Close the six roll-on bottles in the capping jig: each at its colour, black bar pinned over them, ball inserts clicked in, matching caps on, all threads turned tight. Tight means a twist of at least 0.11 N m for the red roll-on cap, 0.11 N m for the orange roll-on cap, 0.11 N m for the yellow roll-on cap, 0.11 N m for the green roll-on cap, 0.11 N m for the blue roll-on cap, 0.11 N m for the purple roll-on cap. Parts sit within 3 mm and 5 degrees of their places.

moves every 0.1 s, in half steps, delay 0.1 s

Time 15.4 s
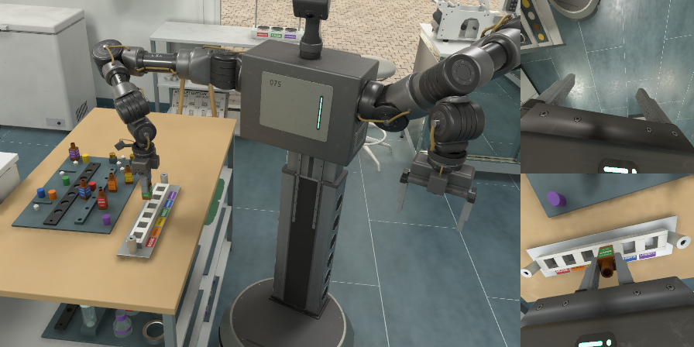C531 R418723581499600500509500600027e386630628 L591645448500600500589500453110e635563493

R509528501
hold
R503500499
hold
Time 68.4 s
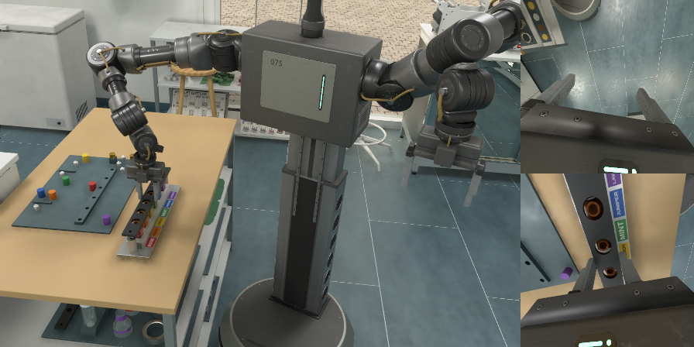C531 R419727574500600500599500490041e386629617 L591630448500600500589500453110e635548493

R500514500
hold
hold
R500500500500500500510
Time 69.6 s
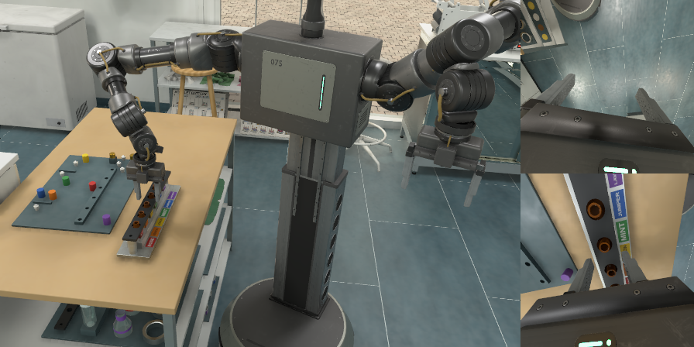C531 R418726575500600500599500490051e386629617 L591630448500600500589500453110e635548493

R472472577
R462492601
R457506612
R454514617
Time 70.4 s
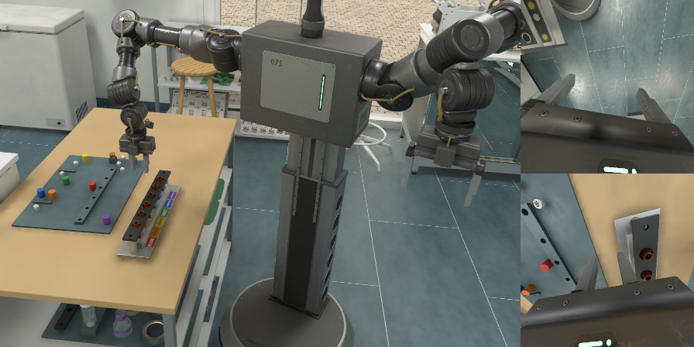C531 R403724615500600500599500490035e397613658 L591630448500600500589500453110e635548493

R454514617e547472564
R455514615
R456516618
R458514610
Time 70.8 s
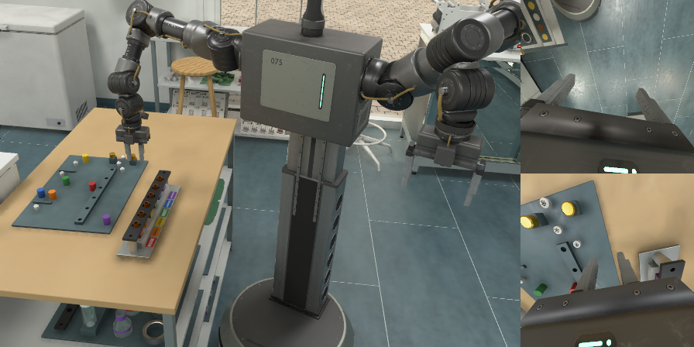C531 R394727639501600500599499490035e406607671 L591630448500600500589500453110e635548492

R463516599
R470518576
R480520551
R490516527
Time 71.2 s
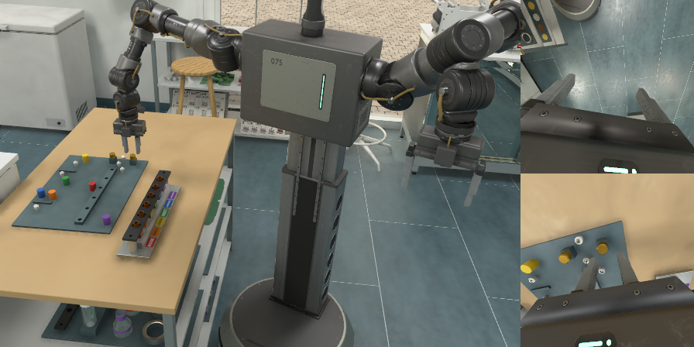C531 R387731657501600500599499490035e409605674 L591630448500600500589500453110e635548492

R496508510
R499502502
hold
hold
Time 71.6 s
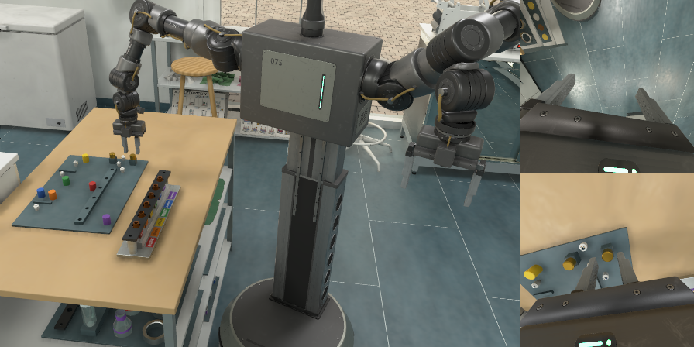C531 R386732660500600500599500490035e409606674 L591630448500600500589500453110e635548492

R500512500
R501526498
R499530497
R498524499
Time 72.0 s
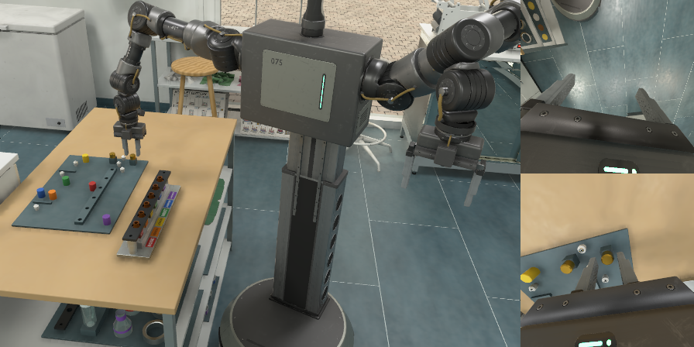C531 R386736660500600500599500490035e407607672 L591630448500600500589500453110e635548492

R500512500
hold
hold
hold
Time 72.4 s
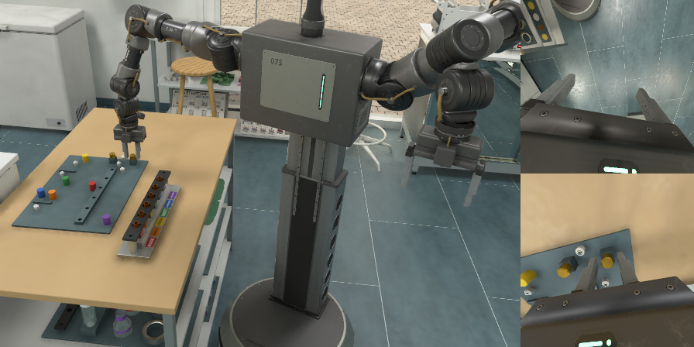C531 R386738659500600500599500490035e405609670 L591630448500600500589500453110e635548492

R500500500500500500477
hold
hold
hold
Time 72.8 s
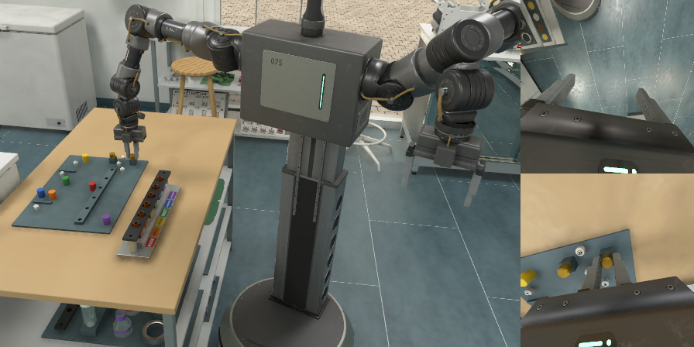C531 R386738659500600500599500490021e405609670 L591630448500600500589500453110e635548492

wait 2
R500472500
R502444497
R517436484
R535448465
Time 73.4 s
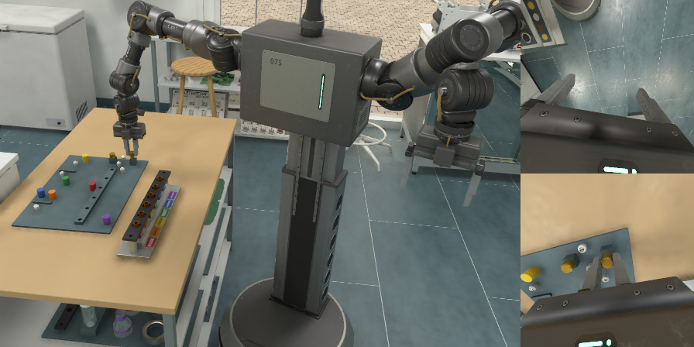C531 R386733659500600500599500490021e408606673 L590630448500600500589500453110e635548492

R555462440
R569472422500500500500
R578478412
R582480412e488512488
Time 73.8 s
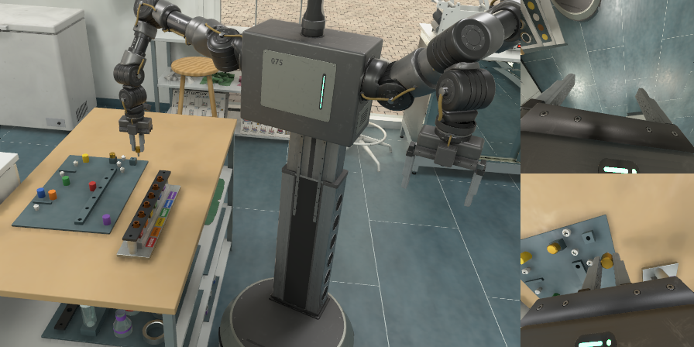C531 R396724648500600500599500490021e412601676 L591630448500600500589500453110e635548492

R583480410
R581482414
R574486421
R563492431
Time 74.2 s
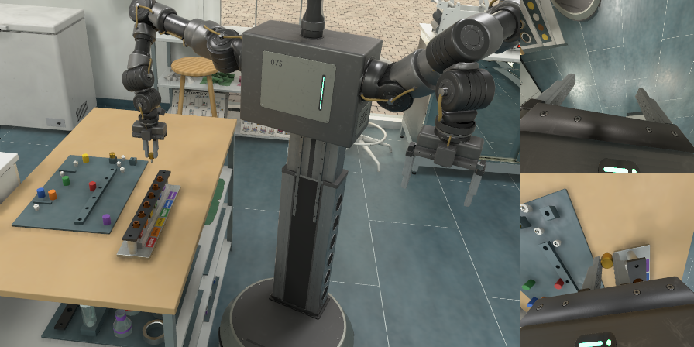C531 R413720630499600500599501490021e408604672 L591630448500600500589500453110e635549493

R545500450
R529508468
R514508485
hold
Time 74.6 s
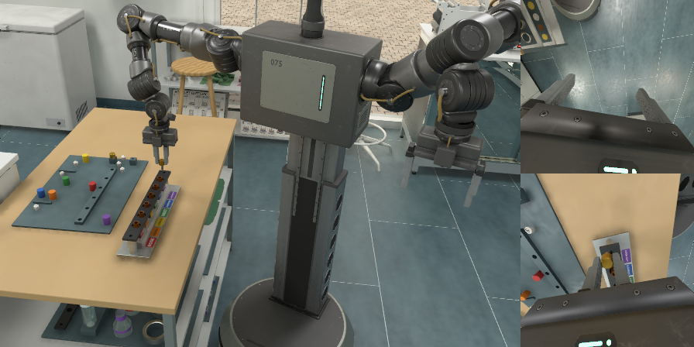C531 R423720619500600500599500490021e400610663 L591630448500600500588500453110e635549493

R502500501
hold
hold
hold
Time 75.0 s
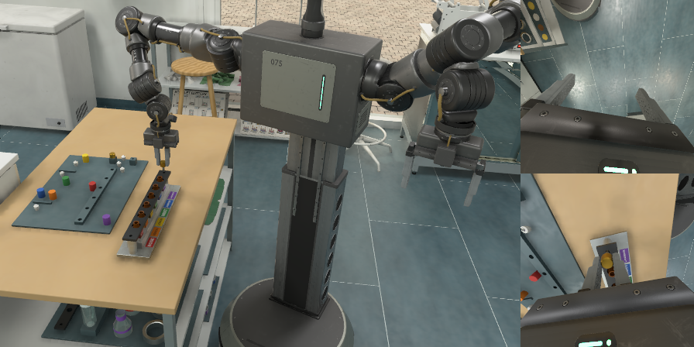C531 R423720619500600500599500490021e399611662 L591630448500600500589500453110e635549493

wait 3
R500500500
R500502500
R500506500
R500510500
R500512500
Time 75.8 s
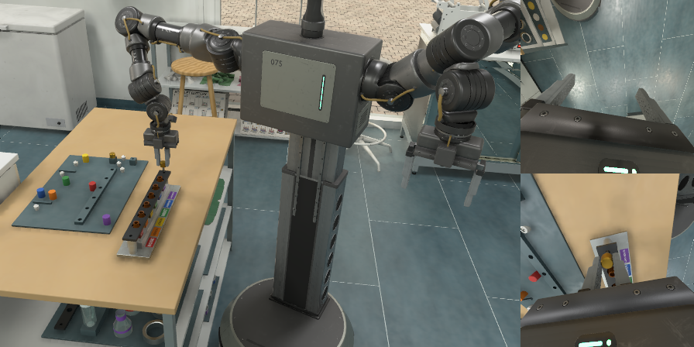C531 R423721619500600500599500490021e399611661 L591630448500600500589500453110e635549493

R500512500
R500510500
R500510500
R500512500
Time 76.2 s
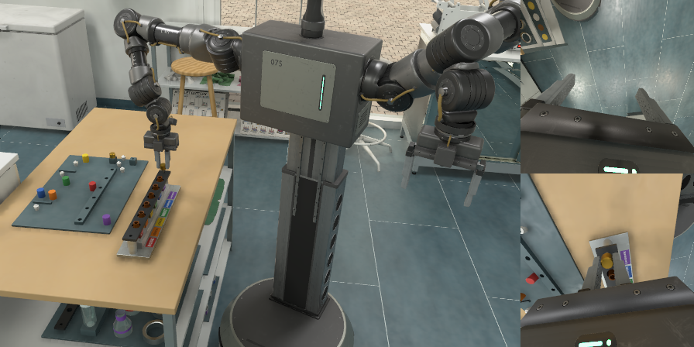C531 R423723619500600500599500490021e398612660 L591630448500600500589500453110e635549493

R500514500
R500514500
R500514500
R500514500
